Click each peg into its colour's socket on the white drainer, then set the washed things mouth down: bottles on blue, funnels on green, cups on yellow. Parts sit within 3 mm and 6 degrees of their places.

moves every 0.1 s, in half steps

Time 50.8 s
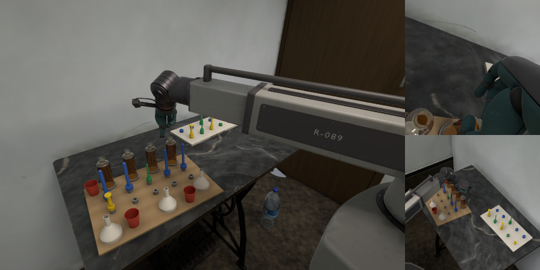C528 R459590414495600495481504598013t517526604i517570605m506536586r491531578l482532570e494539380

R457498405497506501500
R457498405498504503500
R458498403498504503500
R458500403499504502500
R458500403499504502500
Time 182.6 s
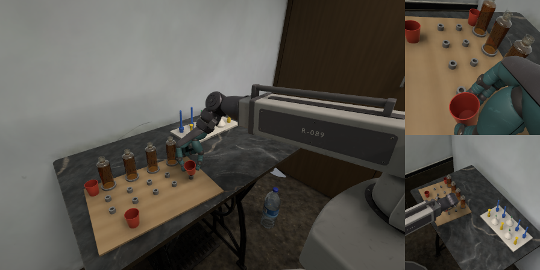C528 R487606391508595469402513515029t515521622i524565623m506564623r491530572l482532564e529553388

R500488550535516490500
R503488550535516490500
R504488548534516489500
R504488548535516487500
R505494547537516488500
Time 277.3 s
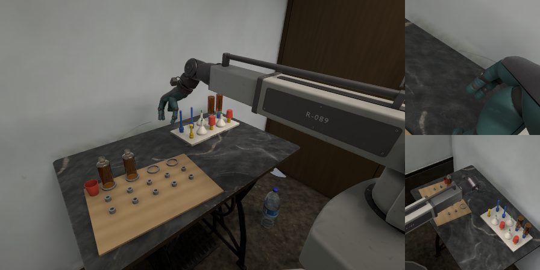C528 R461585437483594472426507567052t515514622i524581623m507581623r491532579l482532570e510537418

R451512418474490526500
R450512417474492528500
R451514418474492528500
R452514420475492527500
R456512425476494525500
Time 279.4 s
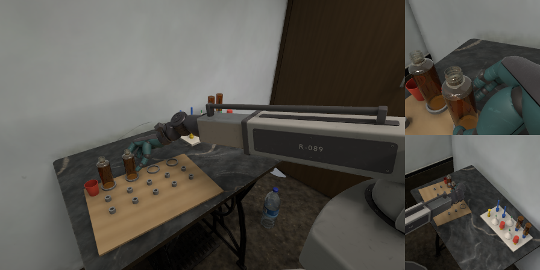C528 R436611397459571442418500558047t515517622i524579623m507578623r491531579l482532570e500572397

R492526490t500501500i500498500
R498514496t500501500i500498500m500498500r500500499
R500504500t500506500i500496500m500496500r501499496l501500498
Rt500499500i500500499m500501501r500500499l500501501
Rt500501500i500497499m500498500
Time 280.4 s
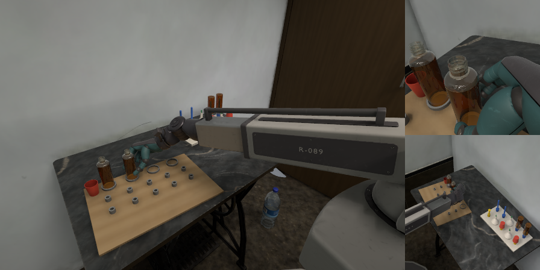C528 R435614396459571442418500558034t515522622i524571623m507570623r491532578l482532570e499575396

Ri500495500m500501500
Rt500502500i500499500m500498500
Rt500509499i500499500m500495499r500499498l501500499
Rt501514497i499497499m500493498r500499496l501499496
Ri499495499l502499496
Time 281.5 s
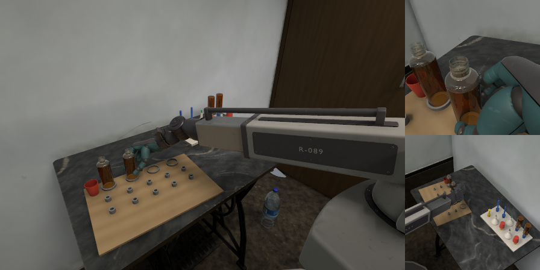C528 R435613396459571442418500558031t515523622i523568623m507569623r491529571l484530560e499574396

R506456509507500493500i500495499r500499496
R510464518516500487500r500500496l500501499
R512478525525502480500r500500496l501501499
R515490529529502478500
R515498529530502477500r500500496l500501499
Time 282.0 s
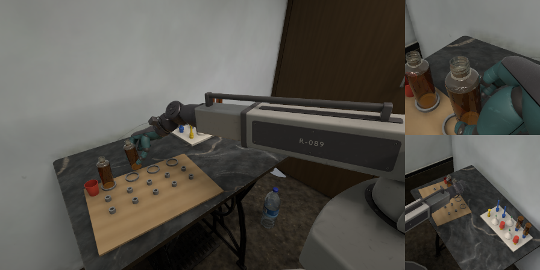C528 R438606401469584456419501559031t515523622i524568623m507569623r492529566l484531557e498561394

R514500530530502477500
R514500530531502478500
R515500529531502478500
R515504529530502477500
R515506529530502477500
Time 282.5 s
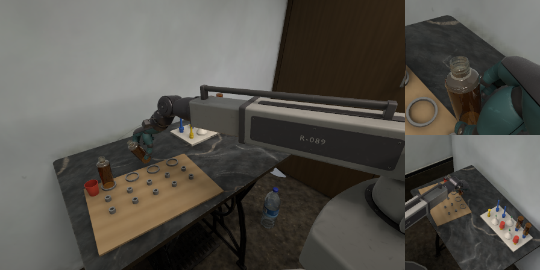C528 R443607410489598482420502561031t515523622i524568623m507569623r492529564l483531556e493555391

R515506529530502477500
R515506529530502477500
R513508528531502475500
R515510529531502475500
R515510529531502478500
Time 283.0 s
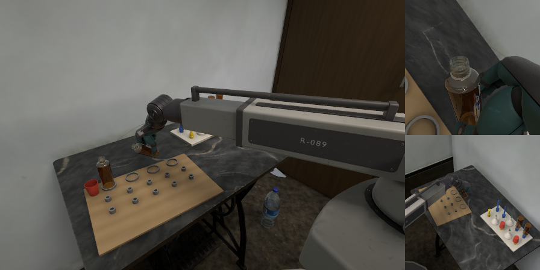C528 R447609418511599510422503563031t515523622i524568623m507569623r492529564l483531556e487555386

R515510529531502478500
R515512529530502477500
R513512528530502477500
R514512530530502477500
R515512529530504477500
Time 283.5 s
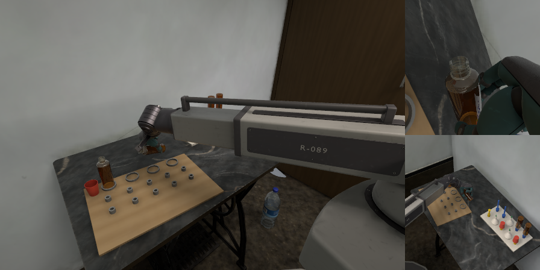C528 R452611427532588536424501565031t515523622i524568623m507569623r492529564l483531556e481562381

R514512526529502478500
R511510524525502480500
R508514520517502485500
R507522514512500489500
R506526509509500494500
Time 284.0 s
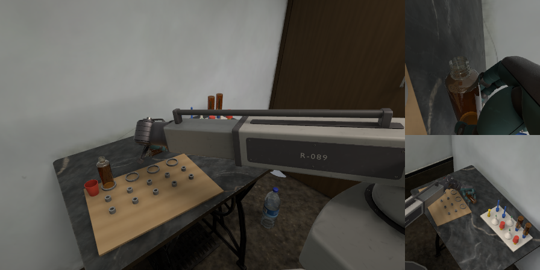C528 R455615433545573551425500566031t515523622i524568623m507569623r492529564l483531556e477571379

R504526505505500496500
R502518504t500507499i499497500m500496499r500500499
R501508503t499500500i500501500m500501500r500501500l499500500
Rt500499500r499500500l500500499
Rm500501500r500499500l501500500
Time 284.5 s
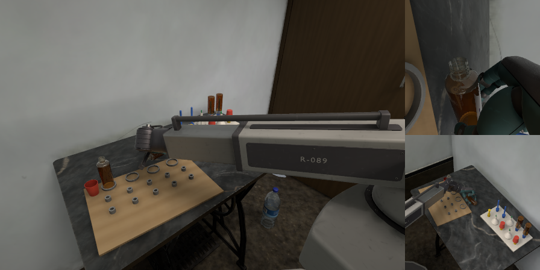C528 R455619433547571553425500566034t515521622i524570623m507571624r492529565l482531556e477575379

Rt500499500i500501500m500501500r500499500l501500500
Ri500502500m500501500l500500501
Rt500495500i500506500m500505500r500501501l500500502
Rt500493500i500509500m500509500r500500504l500499505
Rr500502508l500500506
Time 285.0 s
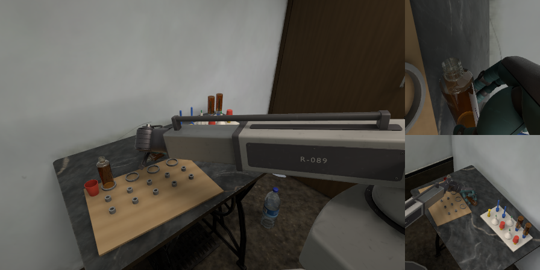C528 R455619433547571553425500566044t515517622i524576623m507576624r492529567l483531557e477575379

Rt500498500l500500507
Rm500501499r500501504l500500507
Rr500501505l500501508
Rr500501503l500501503
Rr500501503l500501502
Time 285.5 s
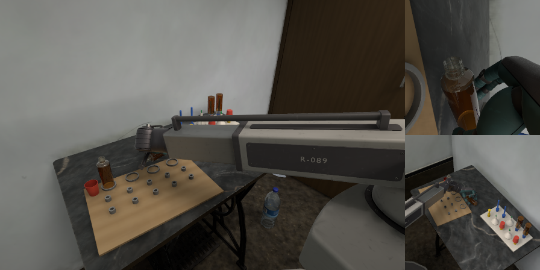C528 R455619433547571553425500566050t515515622i524580623m507580623r492531577l482532567e477575379

Rl500501502
Rl500501503
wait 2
R502498504489500510500
R504494505479500517500
R506492506476500522500
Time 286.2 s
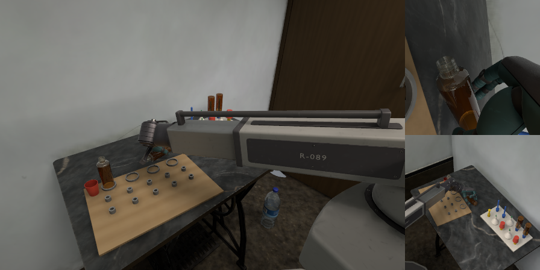C528 R455618434541579546425500566050t515515622i524580623m507580623r492531578l482532570e479572382

R506494506472500525500
R506496506472500525500
R504496505472500525500
R506496506472500525500
R506496506473500523500
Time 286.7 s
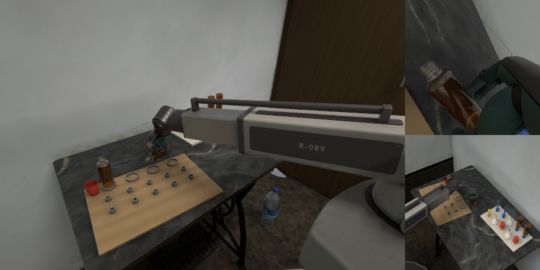C528 R456618434521595523425500566050t515515622i524580623m507580623r492531578l482532570e488565392

R504496508473500523500
R506498509472500525500
R507498507472500525500
R506500506472500525500
R504500508472500525500
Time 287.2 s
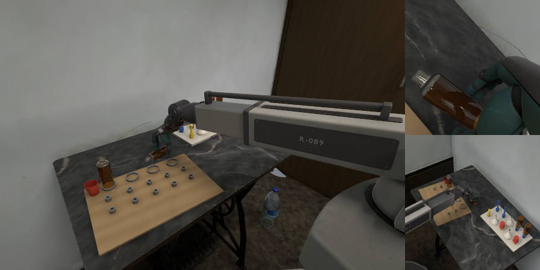C528 R456618434499600498425500566050t515515622i524580623m507580623r492531578l482532570e498563402

R504500508472500525500
R506502506473500523500
R506504506473500523500
R506504506472500525500
R506504506472500525500
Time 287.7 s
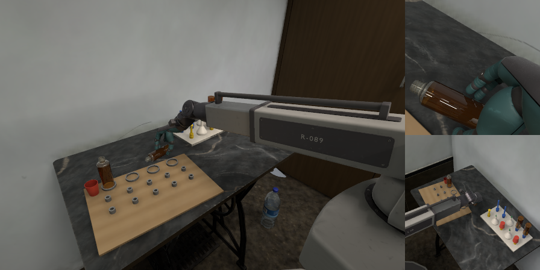C528 R457618435477594473425500566050t515515622i524580623m507580623r492531578l482532570e507567413

R506504506472500525500
R506504506472500525500
R506506506472500525500
R506506506473500523500
R504504505477500521500
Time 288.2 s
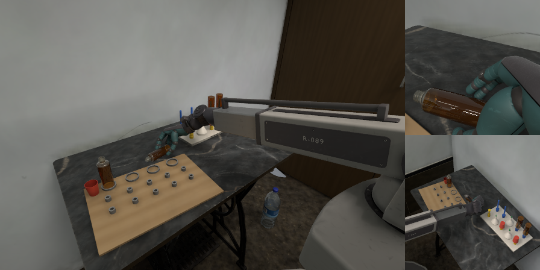C528 R457619435458577452425500566050t515515622i524580623m507580623r492531578l482532570e515576423

R502504504482500517500
R502502504489500510500
hold
hold
R501502503499498502500
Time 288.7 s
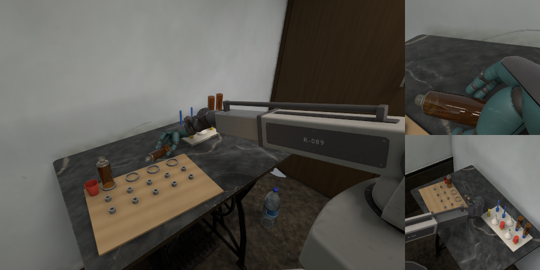C528 R457619436454571447425500566050t515515622i524580623m507580623r492531578l482532570e517580426

R501504506t500502500i500499500m499499500
R502502504500498500500t500505500i500495500m499495500
Rm500495500
Ri500495500m500495500
Ri500494500m500495500
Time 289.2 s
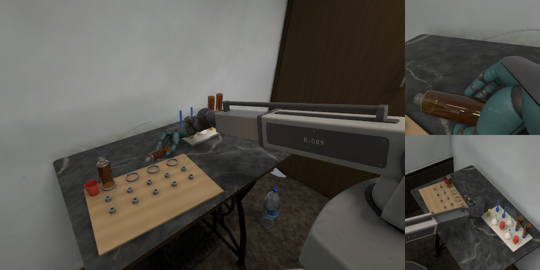C528 R457620436454571446424500565040t515519622i524574623m506574623r492531578l482532570e518580427

Ri500494500m500495500
Rt500504500i500494500m500495500
Rt500505500i500494500m500495500
Rt500501499i500499500m500495500
Rt500503499i499497500m500499500
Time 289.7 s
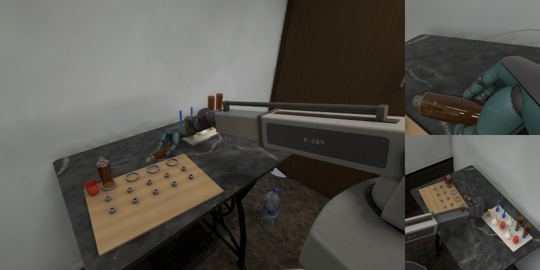C528 R457620436454571446424500565034t515519622i524569623m506568623r492531578l482532570e517580427

Rt500509498i499495499m500499499r500500499
Rt501514497i499493498m500497498r500499496l501499497
Rt501515497i499492498m500495498l501499496
Rr500499496l502499496
Rt502513497r500499496l501499496
Rr500499496l501499496
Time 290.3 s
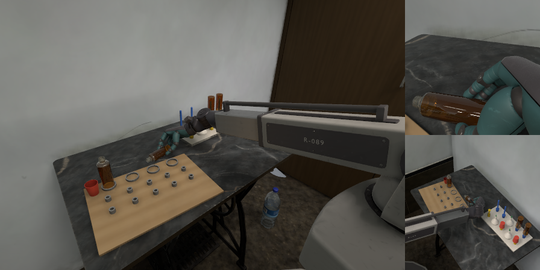C528 R457620436454571446424500565032t514522622i524568623m506568622r492530573l483531564e517580427

hold
R501496503r500499496l501500496
R501476503
R503454507502500497500r500499496l501500497
R508438517509502489500r500499496l500500498
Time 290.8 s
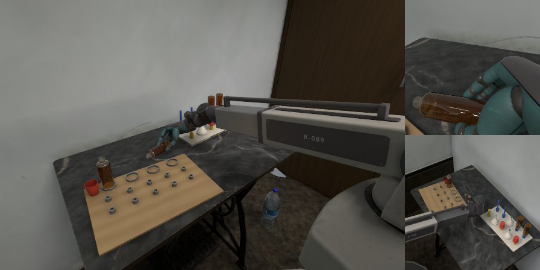C528 R458613437456573447424500565032t514522622i524568623m506568622r492529568l484530559e517576428

R512432532518502480500
R516436541523502477500r500500496l500501499
R517442547526504474500
R517446547529504474500
R515448546528504473500
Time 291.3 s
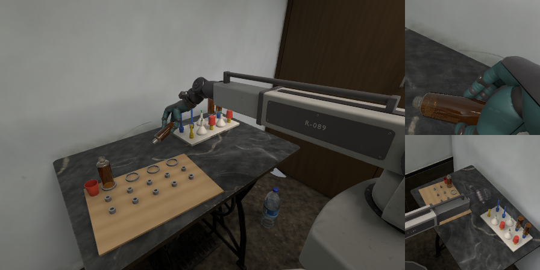C528 R462598449473591467426502567032t514522622i524568623m506568622r492528565l483531557e514553429

R517448547526504474500
R517446547526504474500
R517448547528502473500
R515448546528502473500
R515450546528504473500
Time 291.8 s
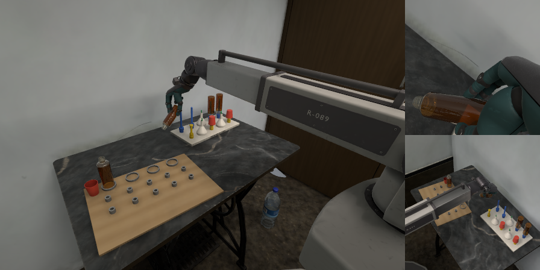C528 R467585461494599489429503570032t514522622i524568623m506568622r492528565l483531557e508536430

R517450547528504473500
R517450547528504473500
R515450546528504473500t503513497m499495498r500501498
R515452546528502473500
R517454547528502473500
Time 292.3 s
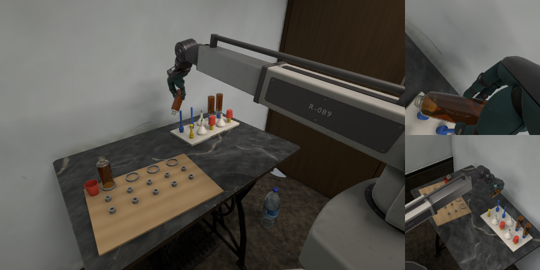C528 R473570476522596517432503573032t516522622i524568623m506568622r492529564l483531557e500524430

R517456547528504473500
R515462546528504473500
R515474546529504471500
R515486546528502473500
R515496543525502476500
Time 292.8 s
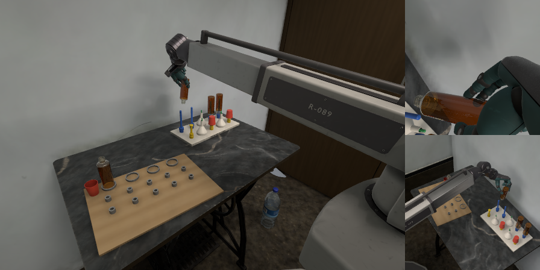C528 R478562489545581538435501576032t516522622i524568623m506568622r493529564l483531557e493522432

R514506538520502480500
R510522525514502485500
R507534514510500492500
R504526505t500513497m500496499r499500498
hold
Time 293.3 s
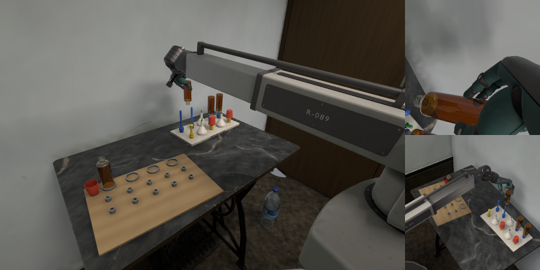C528 R479567493553572545435499576032t515522622i524568623m506568622r492529564l483531557e490530433

hold
hold
R511500498
R522502493
R524502492
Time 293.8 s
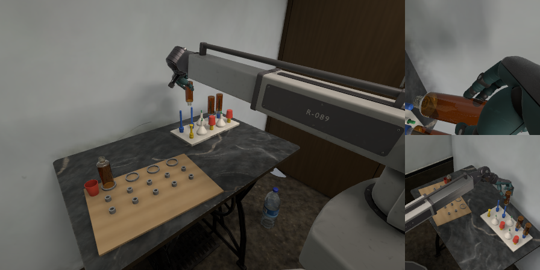C528 R482567492552572545435499576032t514522622i524568623m506568622r492529564l483531556e492531432

R519502493
R511502498
R504504501
R502512501
R502522501
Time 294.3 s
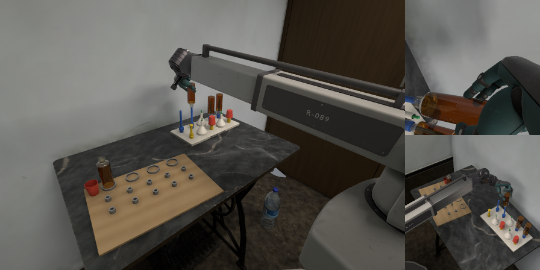C528 R484569491552572545435499576032t514522622i524568623m506568622r492529564l483531556e495532430

R501536503
R501546503
R501556503
R501560503
R499556502
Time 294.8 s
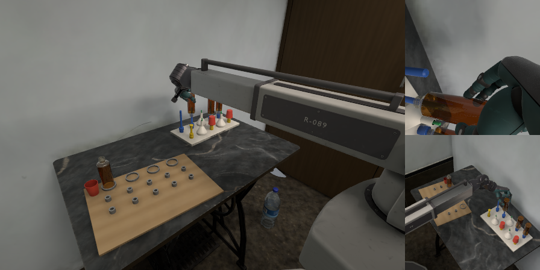C528 R484583492553572545435499576032t514522622i524568623m506568622r492529564l483531556e494543431

R500546500
R502536501
R501526503
R502516501
R502506501
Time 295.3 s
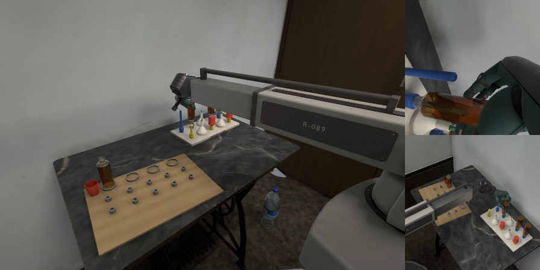C528 R484591492553572545435499576032t514522622i524568623m506568622r492529564l483531556e494551431

hold
hold
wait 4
R503500502t503512498i499491499
R503502502501502498500
R503506502
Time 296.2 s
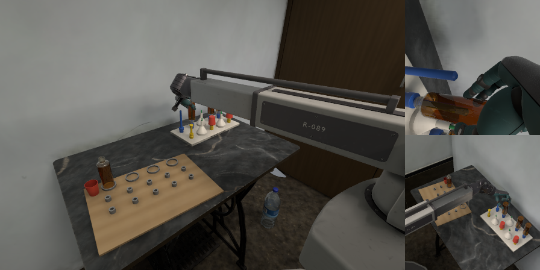C528 R484591492553572545436499577032t515521622i524568623m506568622r492529564l483531556e494551431

R501508503500500500500t501510498i499493499m500497499r500500499
R502506501t500503500i500498500m500499500l500500501
R502502501t499500500i500501500m500501500r499500500l499500500
Rt500499500r499500500l501500500
Ri500501500m500501500r500500499l501500500
Rt500499500i500501500m500501500r501500500l501500500
Rt500497500i500504500m500503500
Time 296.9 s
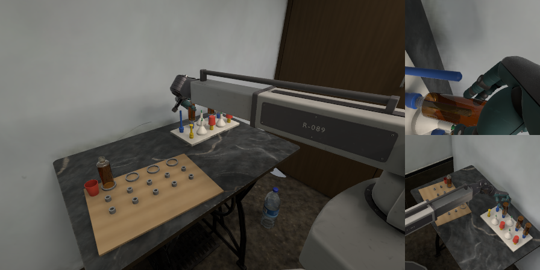C528 R484592492553572545436499577036t515519623i524570624m506570622r492529564l483531556e494552431

Rt500494499i500508499m500507500r500500503l500500502
Rt500493499i500511499m500510500r499501506l500500508
Rt500496499i500508499l500499508
Rt500499500l500500506
Rt500501500i499500500m501501500r500501503
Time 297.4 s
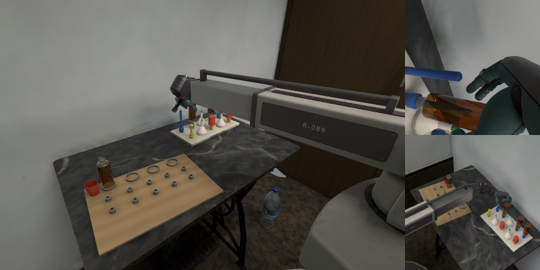C528 R484592492553572545436499577053t515513622i524581623m506580622r492530571l483530563e494552431

Rr500501503l500501502
Rr500501503l500501502
Rr500501503l500501502
Rr500501503l500501502
Rr500500503l500501505
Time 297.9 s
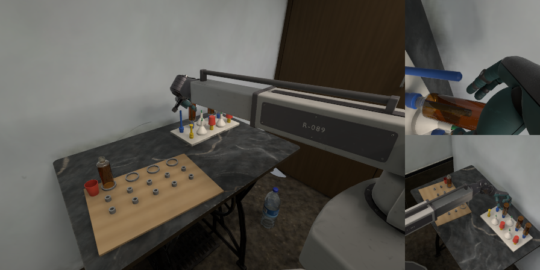C528 R484592492553572545436499577051t515514622i523580623m507580622r492531576l482532566e494552431

hold
hold
R500488500
R498472499
R498442496499500502500
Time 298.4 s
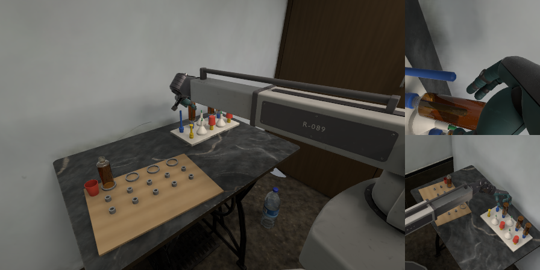C528 R483590492553572545436499577051t515514622i523580623m507580622r492531578l482532570e494550431

R495424489495500504500
R480440465486496510500
R466472439478494519500
R459494428473494523500
R457504427471494522500
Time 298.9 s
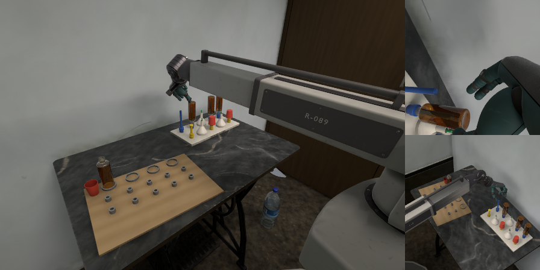C528 R476578480542583536433502574051t515514622i523580623m507580622r492531578l482532570e494535425

R456508428470494523500
R456508428470494523500
R456508425470492524500
R456510425472492525500
R457510427472494525500
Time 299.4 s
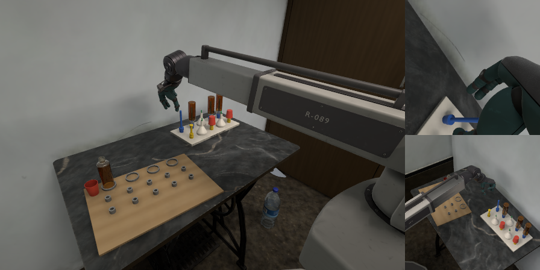C528 R463581459522596515428505569051t515514622i523580623m507580622r492531578l482532570e493532418

R457510427469494525500
R456510428469494525500
R456510428470494523500
R456510425470494523500
R457512427470494523500
